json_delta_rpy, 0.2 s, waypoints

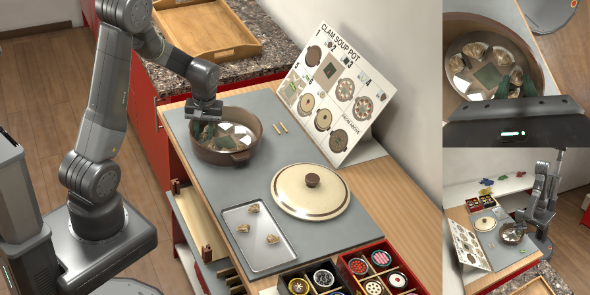R 474 23 55, 0 0 -100, -66 75 0, 29. Base. Camera -408 -944 1179, 52 53 -67, 72 -69 2

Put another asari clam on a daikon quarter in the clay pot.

{"arm": {"position": {"x": 0.0, "y": 0.1, "z": 0.1}, "grip": 0.33}, "base": {"forward": -0.1, "left": 0.0, "turn_left": 0.0}}
